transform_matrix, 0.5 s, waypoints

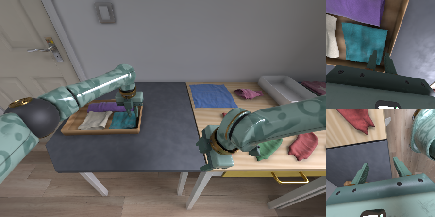R 416 -133 85, 23 17 -96, -97 -2 -24, 70. L 647 144 54, 0 0 -100, 0 -100 0, 21. Base. Head 0 42. Camera 192 0 503, 74 0 -67, 0 -100 0
right matrix: 0.063 -0.972 0.228 0.416 -0.985 -0.023 0.171 -0.133 -0.161 -0.235 -0.959 0.085; gripper: 0.070
left matrix: 1.000 -0.001 -0.001 0.647 -0.001 -1.000 0.000 0.144 -0.001 0.000 -1.000 0.054; gripper: 0.021
base: 0.000 0.000 0.000
head: -0.002 0.733

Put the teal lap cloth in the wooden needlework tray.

left matrix: 1.000 0.006 -0.004 0.648 0.006 -0.993 0.115 0.141 -0.003 -0.115 -0.993 0.036
